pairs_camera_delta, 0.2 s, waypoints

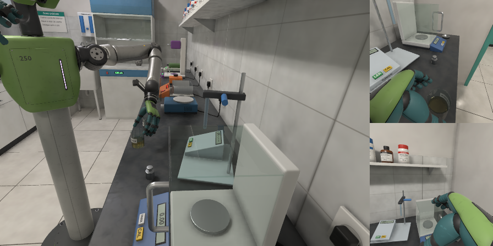R -379 -203 414, 60 48 64, 78 -16 -61, 96, tips 15 -12 123, 21 106 124, 4 106 125, -13 107 122, -28 104 102. L -200 23 873, -49 87 -3, -64 -33 70, 86, tips 15 4 125, 21 -97 125, 4 -97 125, -12 -98 122, -27 -94 107. Camera 469, 4 -91 -40

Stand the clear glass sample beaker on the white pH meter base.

L: position x=-15 y=+27 z=+1 rotation rx=+0.2 ry=-0.3 rz=-0.6 grip=+1 thumb thumb_x=+0 thumb_y=+0 thumb_z=+0 index index_x=+0 index_y=+0 index_z=+0 middle middle_x=+0 middle_y=+0 middle_z=+0 ring ring_x=+0 ring_y=+0 ring_z=+0 little little_x=-1 little_y=-3 little_z=-2
